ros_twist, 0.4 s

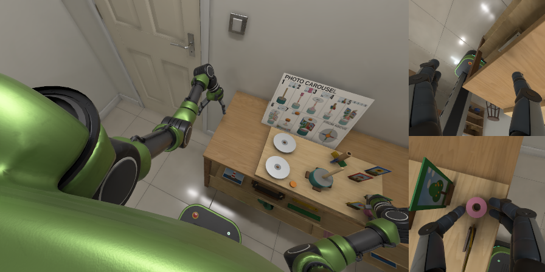R 483 -601 54, 16 -44 -89, -94 -35 0, 43, tips 0 -30 146, 12 29 147, -12 29 147. L 637 250 98, -30 -2 -95, 53 -84 -15, 126, tips 0 75 145, 12 -74 147, -12 -74 147. Base. Camera 94 28 870, 44 22 -87, 44 -90 0

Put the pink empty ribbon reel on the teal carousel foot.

right_twist: {linear: {x: 0.001, y: -0.003, z: -0.007}, angular: {x: 0.00, y: 0.00, z: 0.00}}
right_gripper: {position: 0.027}
right_thumb: {thumb_x: 0.000, thumb_y: 0.015, thumb_z: 0.000}
right_index: {index_x: 0.000, index_y: -0.015, index_z: 0.000}
right_middle: {middle_x: 0.000, middle_y: -0.014, middle_z: 0.000}
left_twist: {linear: {x: 0.000, y: 0.000, z: 0.000}, angular: {x: 0.00, y: 0.00, z: 0.00}}
left_gripper: {position: 0.126}
left_thumb: {thumb_x: 0.000, thumb_y: 0.000, thumb_z: 0.000}
left_index: {index_x: 0.000, index_y: 0.000, index_z: 0.000}
left_middle: {middle_x: 0.000, middle_y: 0.000, middle_z: 0.000}
cmd_vel: {linear: {x: 0.000, y: 0.000}, angular: {z: 0.000}}
